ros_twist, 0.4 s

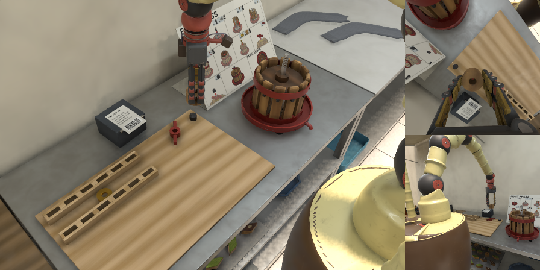R 643 14 207, 0 1 -100, -82 57 0, 52. Base. Camera -13 509 884, 54 -43 -72, -61 -79 1

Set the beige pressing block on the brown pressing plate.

twist: {linear: {x: -0.055, y: -0.267, z: 0.123}, angular: {x: 0.00, y: 0.00, z: 0.00}}
gripper: {position: 0.042}
cmd_vel: {linear: {x: 0.000, y: 0.000}, angular: {z: 0.000}}
